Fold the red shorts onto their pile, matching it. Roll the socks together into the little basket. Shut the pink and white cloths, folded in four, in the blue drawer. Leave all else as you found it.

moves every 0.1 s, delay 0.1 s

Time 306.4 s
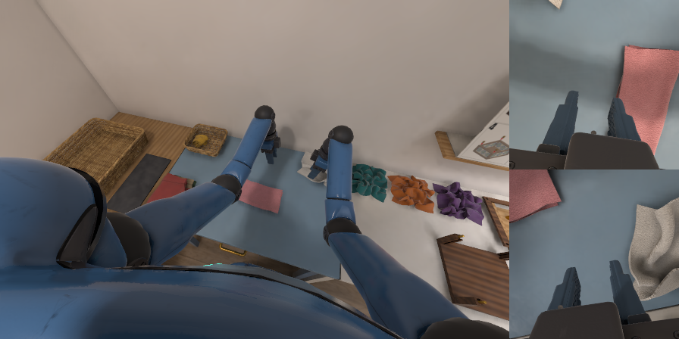C556 R564670362484599501543506590036e562635286 L523670382520597485463493408036e477626320

R535483500507504496500 L546483502507501494500
R533484500507504496500 L543485501506501495500
R530486501507503496500 L541485502506501495500
R527487501506503496500 L537487501506501495500
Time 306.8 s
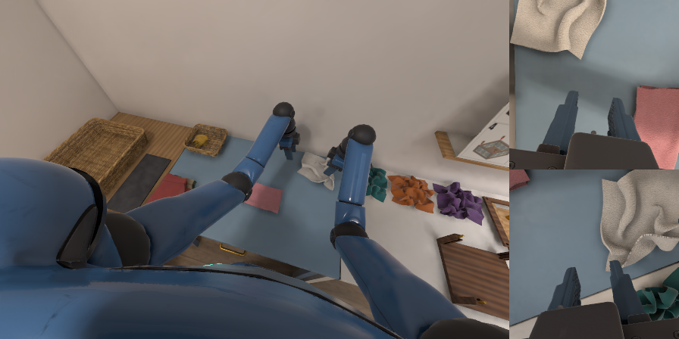C556 R580663362491599512549494587036e566636283 L543663383528596495461506408036e485623319

R524488500505503497500 L532488501505501496500
R519490500504502497500 L525490501504501497500
R514493500503502498500 L519492501503501497500
R508496500 L509496501502500498500
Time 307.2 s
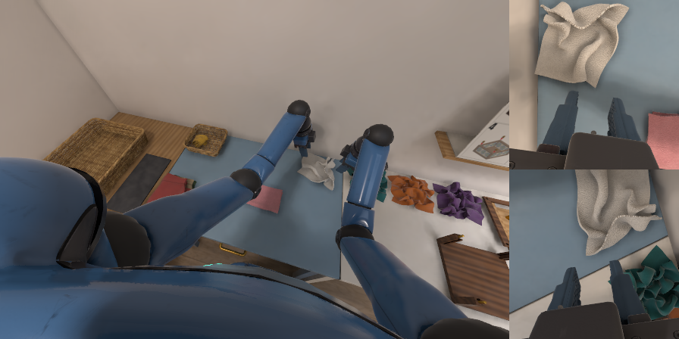C556 R590658362496598521551484584036e570636282 L558658383533594501460515410036e492618319

hold
hold
L500500499
hold
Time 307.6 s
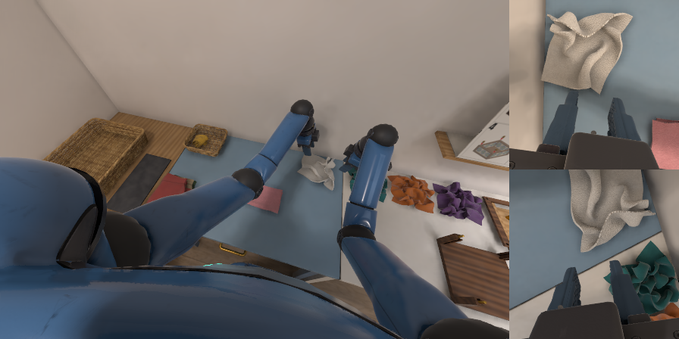C556 R593657362497598522552483583036e571636282 L560657383535594503460517410036e492618319

hold
R500501500 L500501500
R500506500e500507500 L500506500e500506500
R499513499e500514500 L499513500e500514500
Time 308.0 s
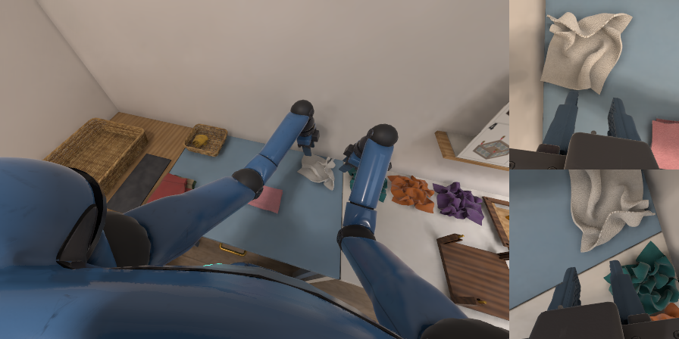C556 R592657362497598522552483583036e571636282 L560657383535594503460517410036e492618319

R499519499e500520499 L499519500e500519500
R500523500e499521499 L500523500e500521500
R500525500e499522498 L500525500e500521500
R500522500e500521499 L500522500e500520500
